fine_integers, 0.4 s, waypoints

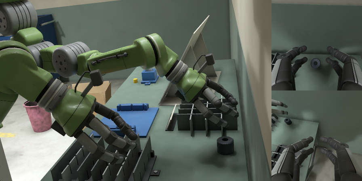R 599 -305 167, 69 16 -71, 23 -97 0, 17, tips 18 -16 146, 18 17 146, -18 17 146, -18 -17 146. L 788 -31 116, 74 1 -67, 1 -100 0, 55, tips 18 35 147, 18 -35 147, -18 -35 146, -18 35 146. Base. Camera 798 -843 469, -27 91 -32, 96 25 -12
59854,-30458,16693,-28055,-3274,-11627,1710,1842,-1637,14619,1842,1673,14615,-1842,1672,14615,-1842,-1669,14615,78769,-3111,11613,-28688,-119,-12642,5490,1842,3543,14678,1842,-3547,14666,-1842,-3502,14639,-1842,3535,14637,0,0,0

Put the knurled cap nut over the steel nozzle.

59897,-30466,16662,-28061,-3287,-11634,1739,1842,-1657,14625,1842,1705,14625,-1842,1704,14625,-1842,-1701,14625,78484,-2842,4231,-28804,159,-12751,5522,1842,3554,14678,1842,-3542,14667,-1842,-3527,14640,-1842,3556,14637,6,-3,-3
